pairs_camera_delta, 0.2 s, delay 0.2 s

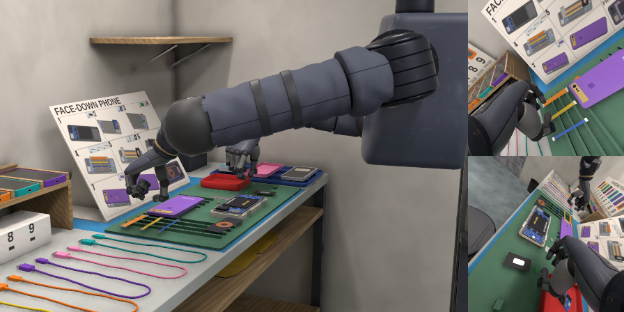R 34 65 1649, -2 98 18, -51 15 -85, 9, tips 18 30 106, 18 64 108, 7 44 74, -10 40 66, -22 39 60. L -191 105 1357, -1 98 20, 91 9 -40, 11, tips 18 -28 106, 18 -65 107, 6 -43 74, -10 -40 66, -21 -39 59. Base. Camera 1291, 0 -98 -20

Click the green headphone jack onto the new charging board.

R: position x=+0 y=+26 z=+9 rotation rx=+0.4 ry=-2.5 rz=-0.6 thumb thumb_x=+0 thumb_y=+0 thumb_z=+0 index index_x=+0 index_y=+0 index_z=+0 middle middle_x=+0 middle_y=+0 middle_z=+0 ring ring_x=+0 ring_y=+0 ring_z=+0 little little_x=+0 little_y=-1 little_z=+0 | L: position x=+0 y=+0 z=+0 grip=+1 thumb thumb_x=+0 thumb_y=+0 thumb_z=+0 index index_x=+0 index_y=+0 index_z=+0 middle middle_x=+0 middle_y=+0 middle_z=+0 ring ring_x=+0 ring_y=+0 ring_z=+0 little little_x=+0 little_y=+0 little_z=+0 | base forward=+0 left=+0 turn_left=+0.0
